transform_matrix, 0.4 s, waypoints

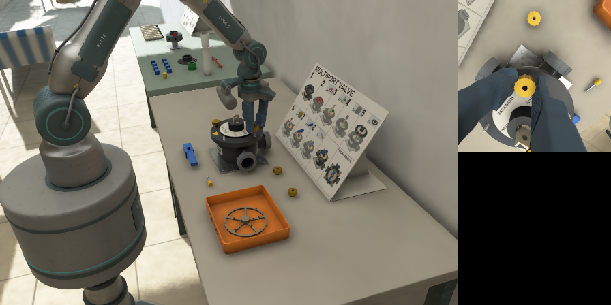R 541 156 141, 0 0 -100, -89 -46 0, 24. Base. Camera 311 -936 749, 12 84 -53, 98 -17 -5
matrix: 0.461 -0.887 0.001 0.541 -0.887 -0.461 0.000 0.156 0.001 0.000 -1.000 0.141; gripper: 0.024
base: 0.000 0.000 0.000

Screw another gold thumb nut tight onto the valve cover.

matrix: 0.461 -0.888 0.001 0.541 -0.888 -0.461 0.000 0.157 0.001 -0.001 -1.000 0.133; gripper: 0.000
